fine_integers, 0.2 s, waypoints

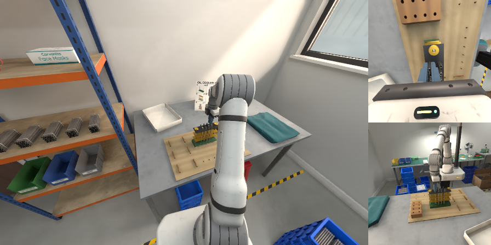R 619 -195 1007, -1 0 -100, -99 -13 1, 7. Base. Camera 7 131 1559, 75 -17 -64, -22 -98 0
61902,-19468,100737,23546,-20692,-29,739,0,0,0

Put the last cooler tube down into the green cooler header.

61891,-19439,99532,23552,-20697,0,0,-4,1,0
